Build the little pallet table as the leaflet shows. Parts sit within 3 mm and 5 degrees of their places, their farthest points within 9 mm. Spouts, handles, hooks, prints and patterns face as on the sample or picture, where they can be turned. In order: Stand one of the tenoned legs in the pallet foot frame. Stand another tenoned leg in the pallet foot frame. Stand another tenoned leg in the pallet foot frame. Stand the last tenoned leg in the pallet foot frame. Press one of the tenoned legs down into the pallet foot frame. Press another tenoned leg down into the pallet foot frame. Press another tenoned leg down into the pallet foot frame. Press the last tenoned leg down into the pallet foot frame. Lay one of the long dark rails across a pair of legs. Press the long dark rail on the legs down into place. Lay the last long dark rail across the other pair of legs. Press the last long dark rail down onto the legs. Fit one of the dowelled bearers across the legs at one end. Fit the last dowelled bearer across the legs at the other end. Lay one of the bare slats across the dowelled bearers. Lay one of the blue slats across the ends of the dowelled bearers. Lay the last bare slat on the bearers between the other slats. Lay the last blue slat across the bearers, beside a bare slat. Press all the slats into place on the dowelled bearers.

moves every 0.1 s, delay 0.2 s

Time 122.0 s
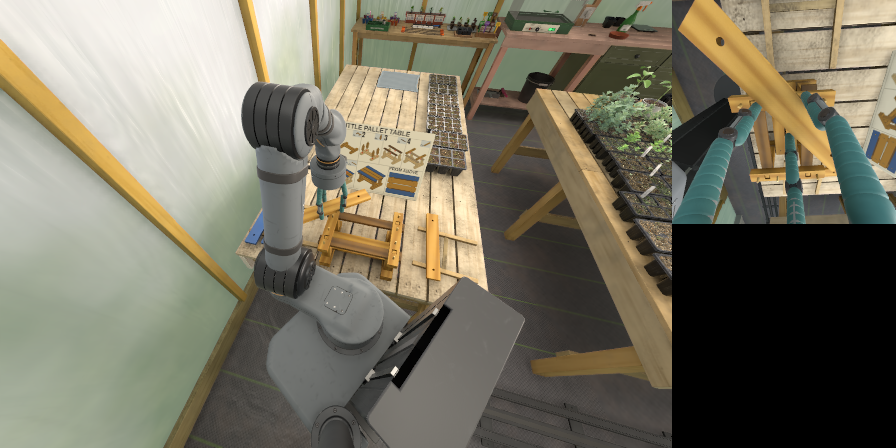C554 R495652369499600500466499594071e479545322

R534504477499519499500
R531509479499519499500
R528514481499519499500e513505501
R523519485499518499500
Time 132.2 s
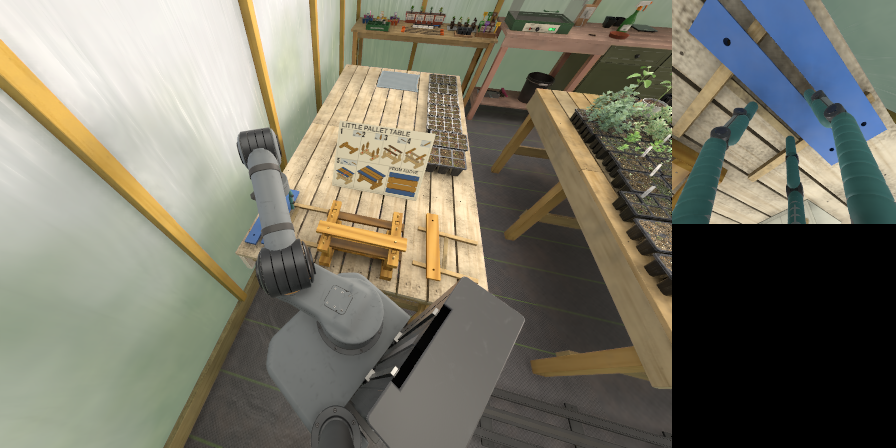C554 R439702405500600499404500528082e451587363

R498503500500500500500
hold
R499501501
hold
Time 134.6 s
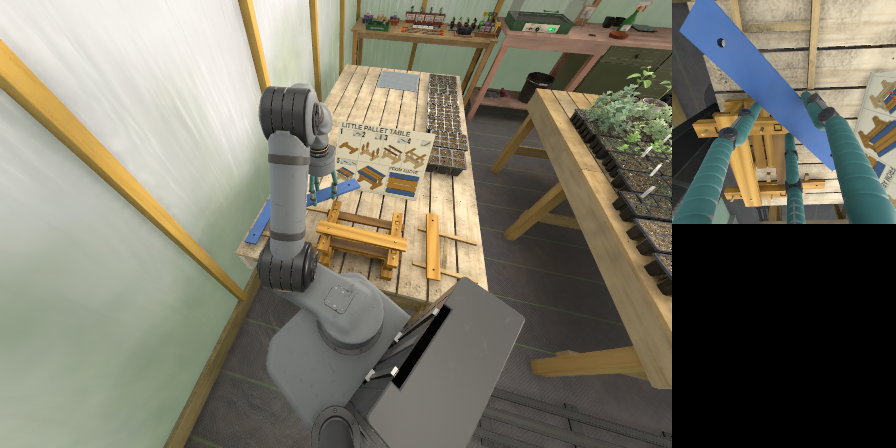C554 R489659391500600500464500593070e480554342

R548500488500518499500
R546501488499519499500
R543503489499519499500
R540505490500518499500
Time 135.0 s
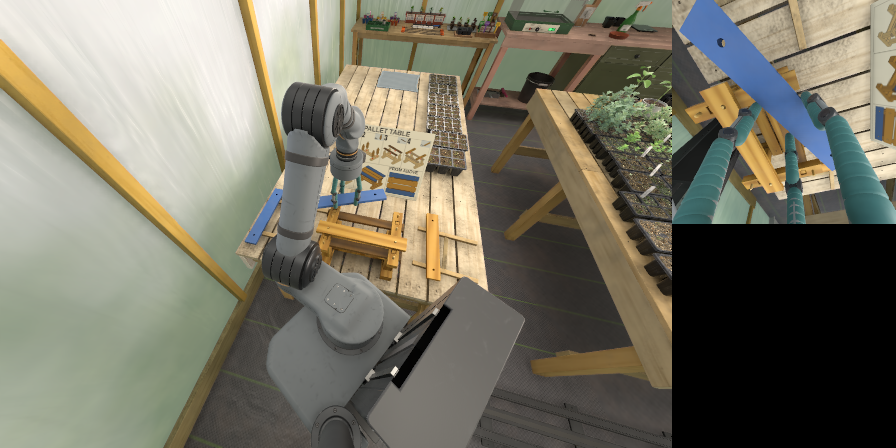C554 R510659386500600500492500600070e490553341

R534506491500518500500
R526507493500517500500
R516506497500512499500
R507504499500507499500
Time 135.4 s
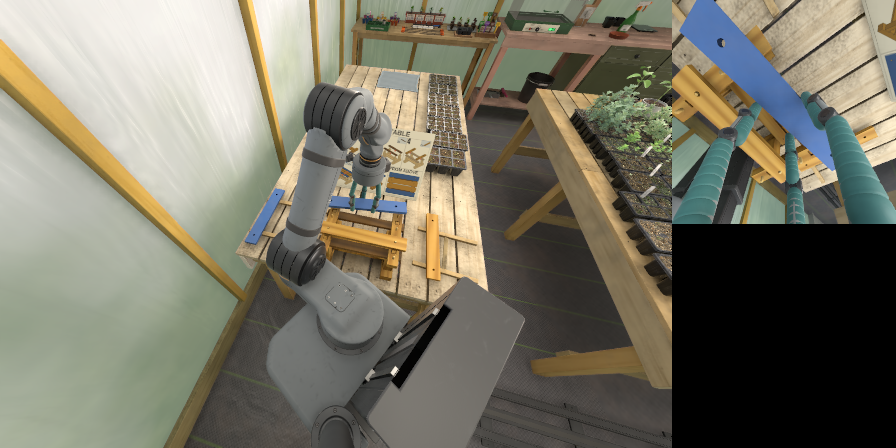C554 R524662382499600499519501598070e498554342

R501501499500503499500
hold
hold
hold
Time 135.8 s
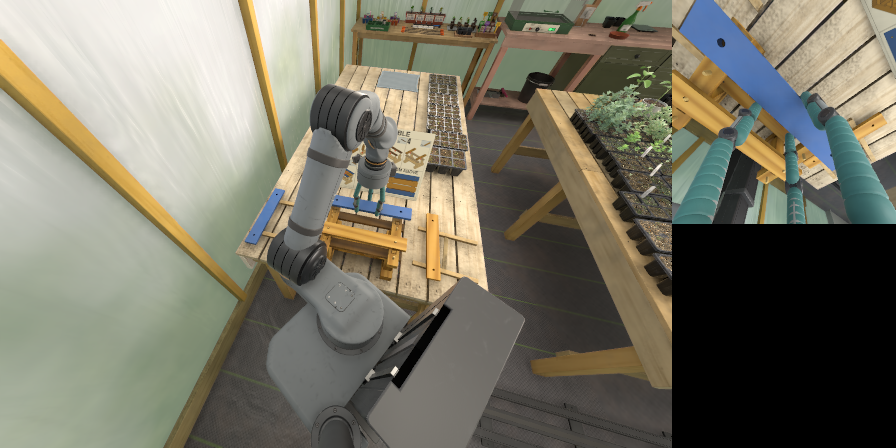C554 R526663381500600499526501597070e499555342

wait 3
R499503502501501501500
R498506503
R498507502
R499507501
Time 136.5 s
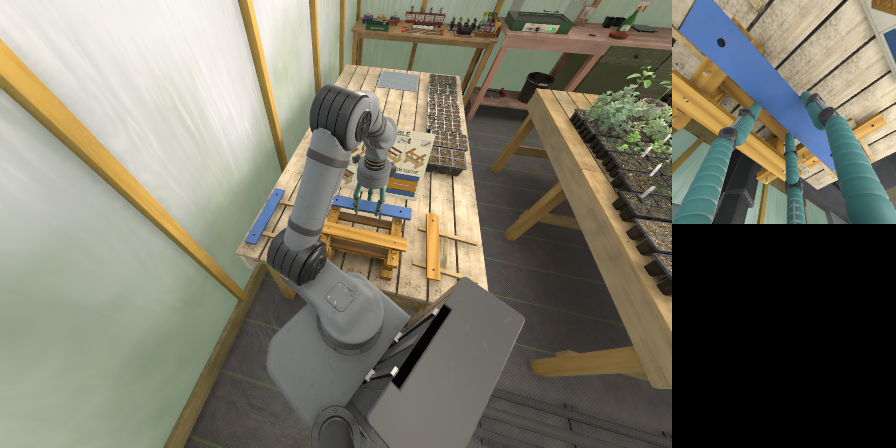C554 R526663382500600500526500597070e500555342

R500507500
R500508500
R500508500
R500507501
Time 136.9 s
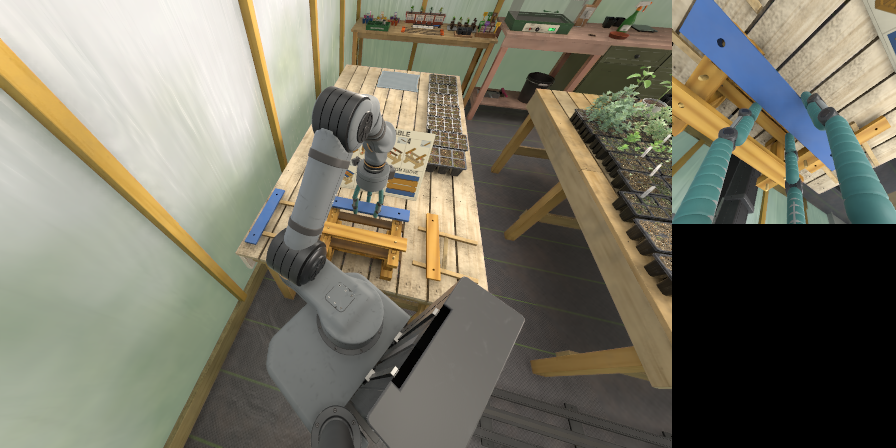C554 R526667382500600500526500597070e500557344

hold
hold
hold
hold
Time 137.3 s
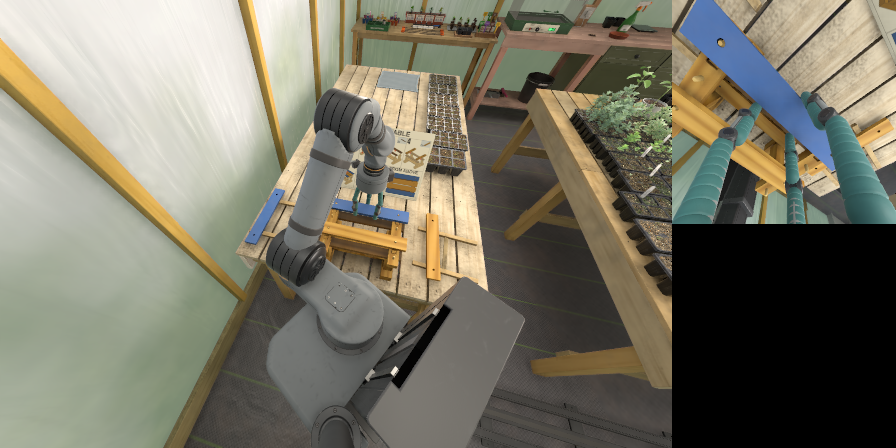C554 R526669382499600500526500597070e501557344

hold
R500500500500500500512
hold
hold
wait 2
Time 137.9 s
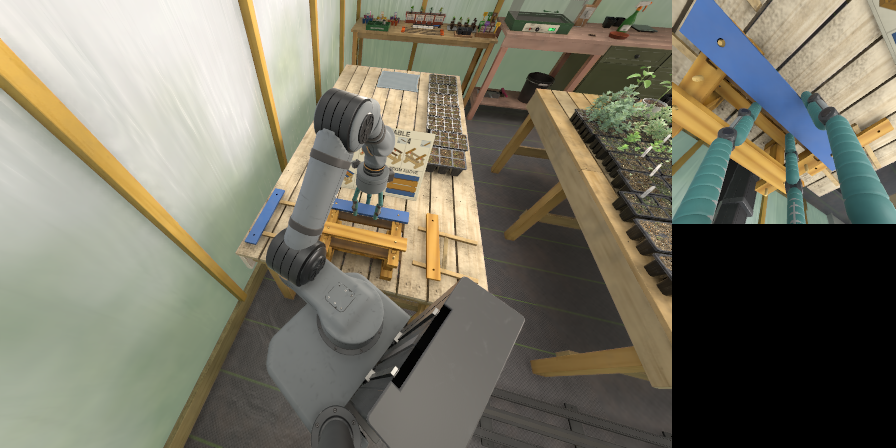C554 R526669382499600500526500597077e501557344

hold
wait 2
R500492500500500500503
R501483500500499500500
R504471500500495500500
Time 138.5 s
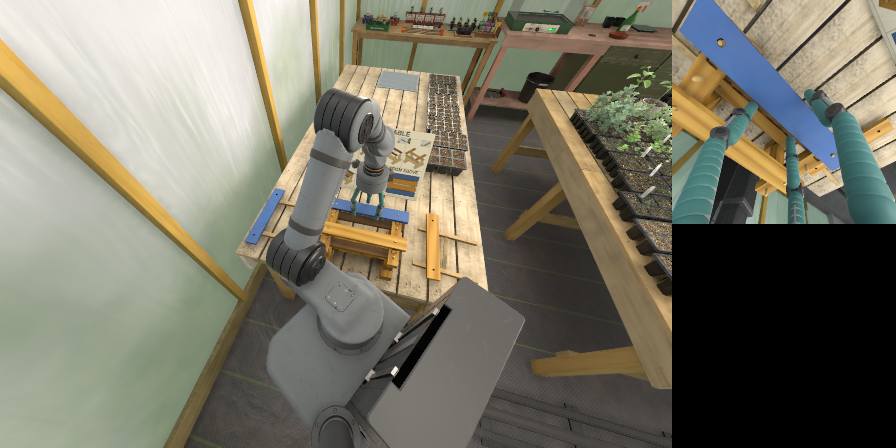C554 R526668382499600500526500597083e500557344

R509465498500489500500
R517467497500484500500
R525474494500482500500
R531482493499481500500
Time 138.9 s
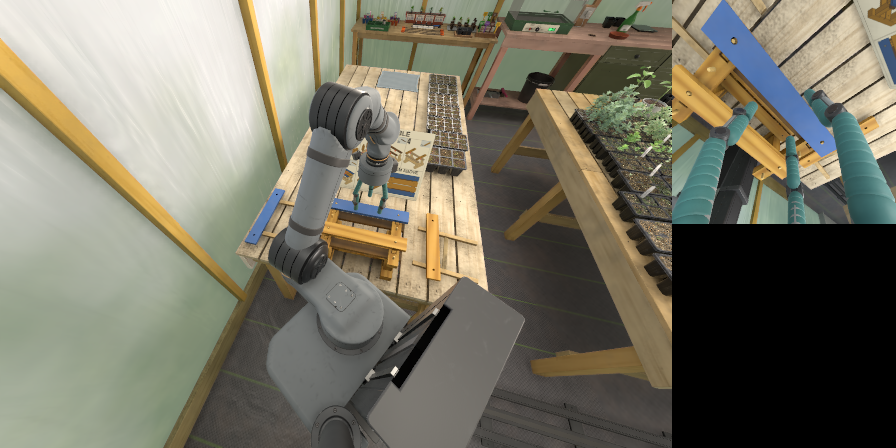C554 R528657382500600500518500598084e499553340

R537490492499481500500
R540497492500481500500
R542502491500481500500
R543507491499481500500e528510506
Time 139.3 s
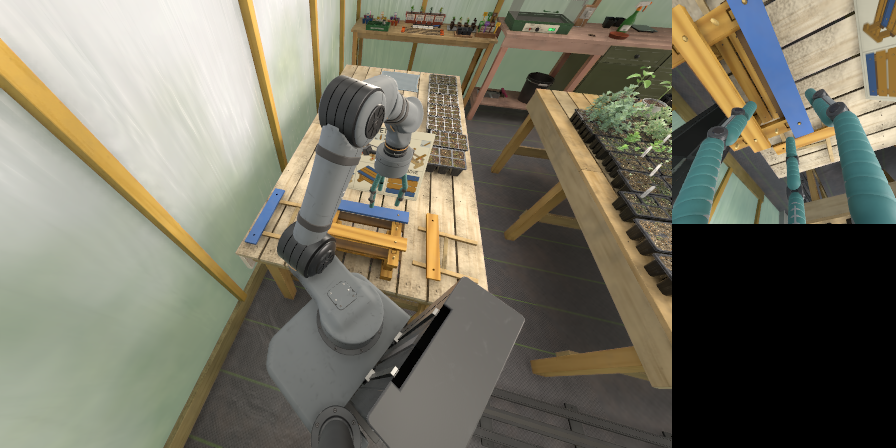C554 R543649379500600500487500599086e508551339

R543512491499481500500
R542516490500480500500
R543518490500480499500
R542521491500481499500
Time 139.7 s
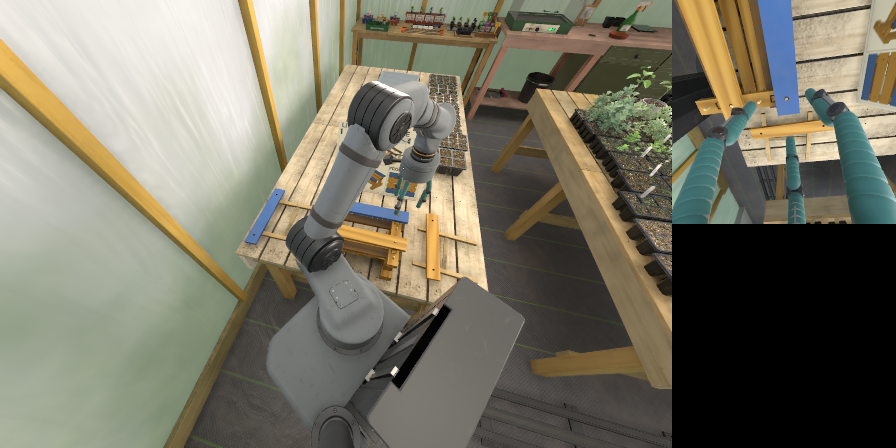C554 R561653375499600499459500591086e521555341

R541523492501481499500
R538526492501481500500
R537528492500481500500
R535531492500481499500
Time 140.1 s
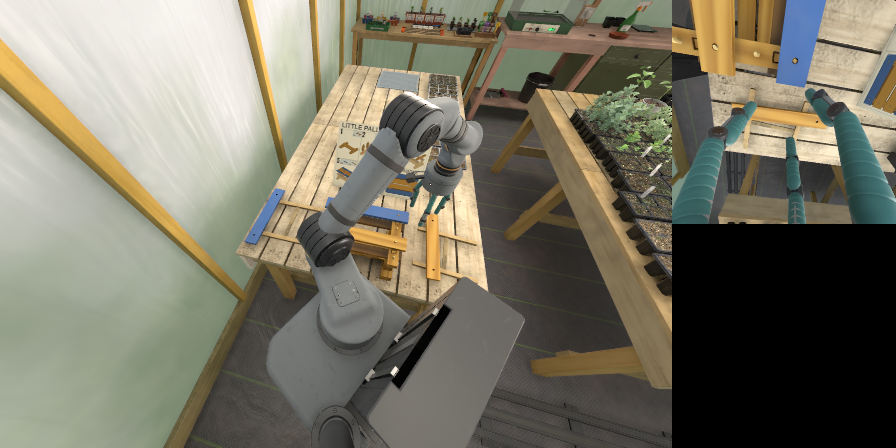C554 R579662371499600500434499575086e537562344

R532534493501481499500
R527536494501481499500
R523537495500481499500
R518537497500482499500
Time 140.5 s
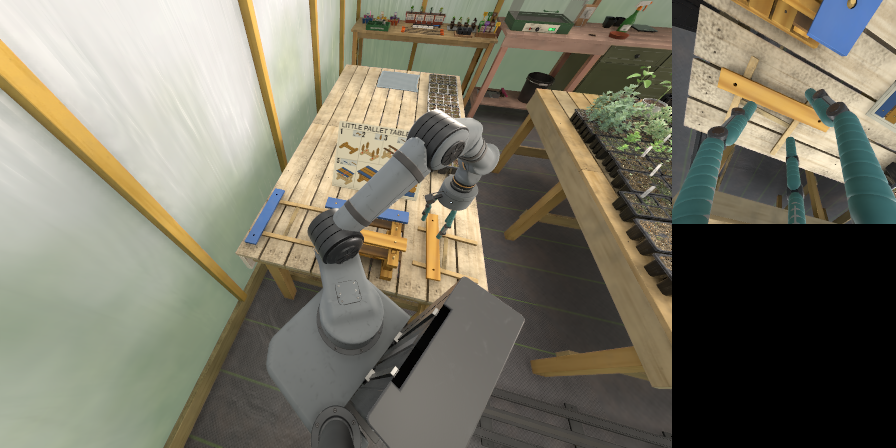C554 R593676367498600500415499553086e551572345

R512536498501483499500
R506528499501487499500
R502517500500492499500
R500508501
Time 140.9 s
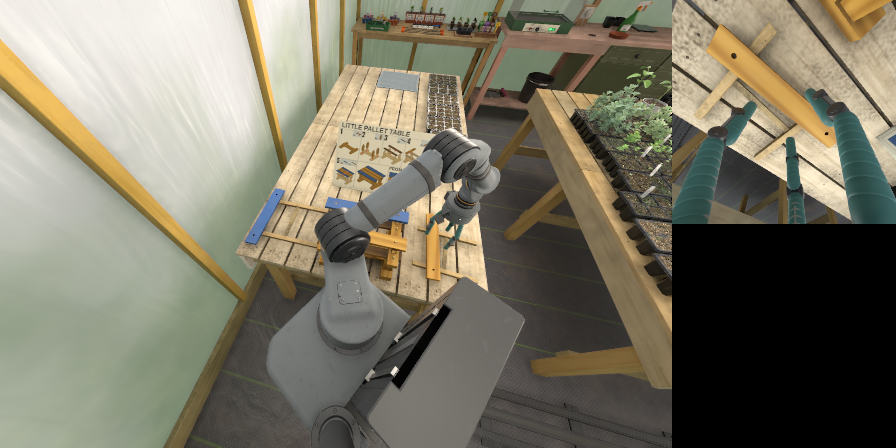C554 R599691366499600499405499532086e558580346

hold
hold
hold
hold
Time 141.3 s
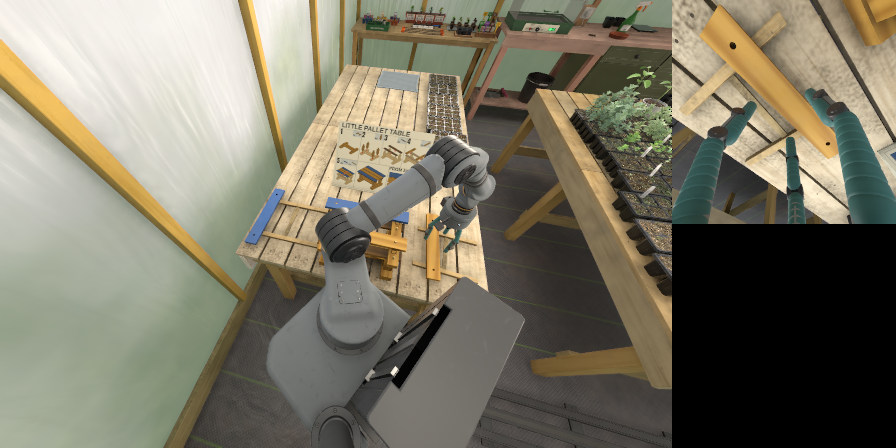C554 R600695366499600499403500525086e560583347

hold
hold
R500505500501499500500
R500510500
R500513500
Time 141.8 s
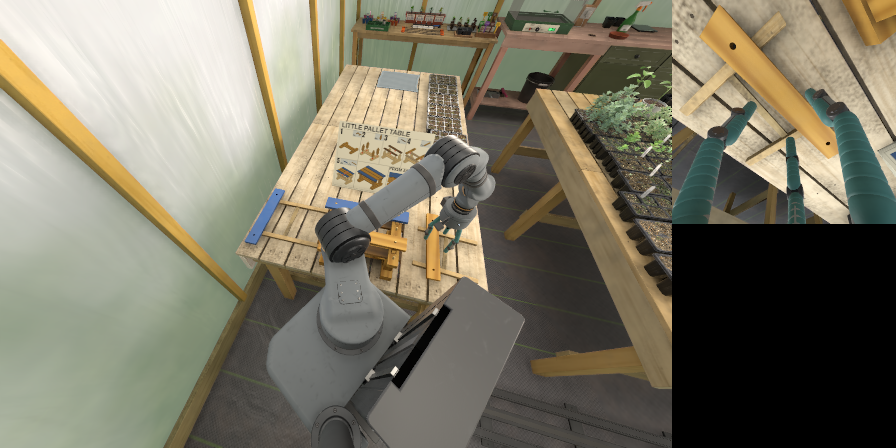C554 R600696366500600500403500524086e560583347

R501512501
R500511500
R500509500500500500475
R499506500
